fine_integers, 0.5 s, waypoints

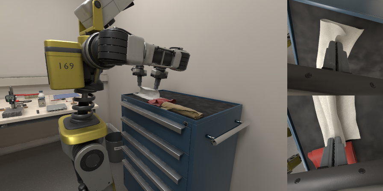R 473 93 481, -8 24 -97, 100 3 -8, 2. L 479 312 481, -13 -17 -98, 99 -1 -13, 2. Base. Camera -117 -626 614, 55 81 -20, 83 -56 0
47279,9274,48120,-20398,-20728,-1726,195,47863,31250,48056,21882,21876,-3402,190,0,0,0

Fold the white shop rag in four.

41340,9149,50165,-20843,-20892,-2485,340,42391,30994,50636,21251,21468,-2081,343,-3,8,4
